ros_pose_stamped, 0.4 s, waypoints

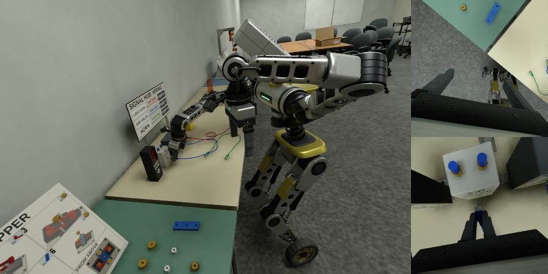R 599 -41 54, 30 -14 -94, -42 -91 0, 14. L 374 369 306, 0 0 -100, 0 -100 0, 110. Base. Camera 535 848 599, -11 -88 -46, -97 20 -14
right_pose: {position: {x: 0.5990, y: -0.0411, z: 0.0540}, orientation: {x: 0.962, y: -0.214, z: 0.166, w: 0.036}}
right_gripper: {position: 0.0138}
left_pose: {position: {x: 0.3739, y: 0.3693, z: 0.3065}, orientation: {x: -1.000, y: -0.001, z: 0.000, w: 0.000}}
left_gripper: {position: 0.1100}
base: {forward: 0.0000, left: 0.0000, turn_left: 0.000}

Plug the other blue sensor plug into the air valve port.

right_pose: {position: {x: 0.6031, y: -0.0518, z: 0.0526}, orientation: {x: 0.961, y: -0.213, z: 0.170, w: 0.037}}
right_gripper: {position: 0.0001}
base: {forward: 0.0001, left: 0.0000, turn_left: 0.000}
